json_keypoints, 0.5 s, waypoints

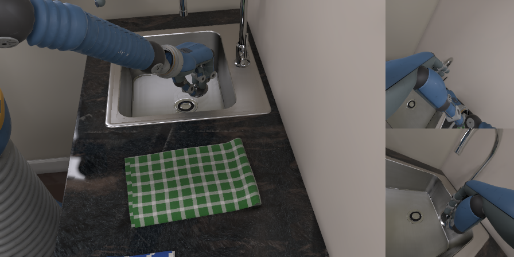R 805 45 940, 18 18 -97, 65 72 25, 13, tips 23 54 198, 42 95 200, 11 90 198, -19 69 90. L 630 79 1267, 62 -68 -39, -73 -69 3, 154, tips 26 17 196, 37 -167 199, 7 -168 200, -22 -169 194. Camera 744 -1052 1789, 3 73 -69, 100 -8 -5
{"right": {"points": [783.9, 22.8, 1056.5, 794.4, 32.7, 936.2, 815.9, 56.5, 944.6], "thumb": [22.8, 53.6, 198.0], "index": [42.2, 95.3, 199.9], "middle": [10.6, 90.0, 197.6], "ring": [-18.6, 68.7, 90.0]}, "left": {"points": [554.9, 159.8, 1314.3, 566.8, 19.1, 1269.7, 692.9, 138.3, 1265.1], "thumb": [26.4, 17.3, 196.4], "index": [37.1, -167.0, 198.5], "middle": [7.0, -167.6, 199.6], "ring": [-22.1, -168.6, 193.6]}}

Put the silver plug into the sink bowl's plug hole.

{"right": {"points": [777.2, 72.8, 947.4, 780.5, 78.0, 827.1, 790.3, 95.2, 829.8], "thumb": [28.3, 75.7, 191.0], "index": [40.0, 84.4, 196.5], "middle": [10.4, 84.5, 195.5], "ring": [-18.6, 68.5, 90.1]}, "left": {"points": [554.9, 159.5, 1314.3, 566.7, 18.8, 1269.6, 693.0, 137.8, 1265.3]}}
